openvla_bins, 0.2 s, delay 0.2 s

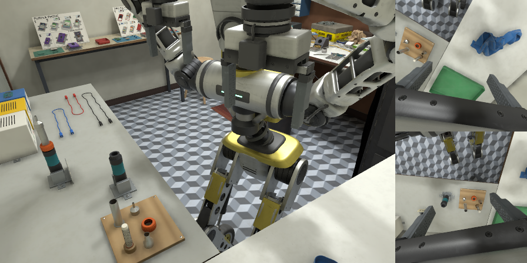R -69 -190 705, 5 86 51, 75 30 -59, 110. L 101 -36 453, 5 86 51, 75 30 -58, 110. Base. Camera 614, -5 -86 -51

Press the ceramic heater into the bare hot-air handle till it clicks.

123 146 125 128 128 128 241 128 128 128 128 128 128 255 128 128 128
